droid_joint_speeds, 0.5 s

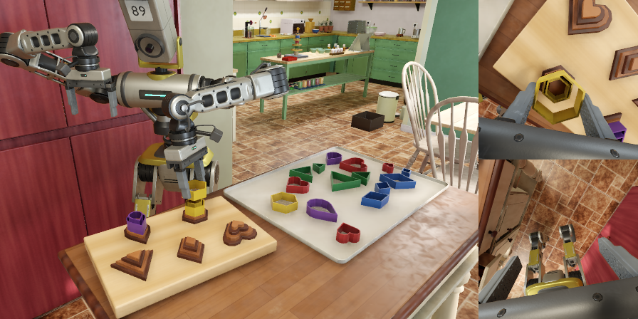R joints 127 36 -90 112 -54 98 -102, 325 -106 252, 0 0 -100, 0 -100 0, 110. L joints 114 40 -111 94 99 -89 122, 485 229 116, 5 17 -98, 95 -31 0, 59. Torso joints 401. Base. Camera 1271 460 546, -91 -13 -40, -15 99 1

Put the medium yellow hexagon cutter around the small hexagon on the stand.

[0.00, 0.00, 0.00, 0.00, 0.00, 0.00, 0.00, 0.00, -0.06, 0.00, -0.02, 0.02, -0.05, 0.06, 0.03, 0.49, 0.000, 0.000, 0.000, 0.000]
